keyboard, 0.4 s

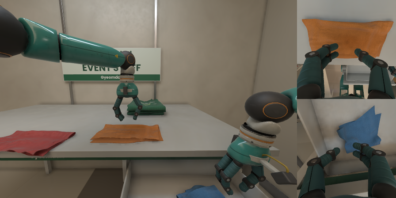R 246 284 241, -10 99 8, -99 -10 0, 31, tips 0 -25 145, 12 24 147, -12 24 147. L -89 141 420, 0 100 1, 100 0 -1, 40, tips 0 29 145, 12 -28 147, -12 -28 147. Base. Head 0 9. Camera 1021, 0 15 99, 100 0 0

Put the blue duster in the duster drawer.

R> a2 s2 x1 L> x1
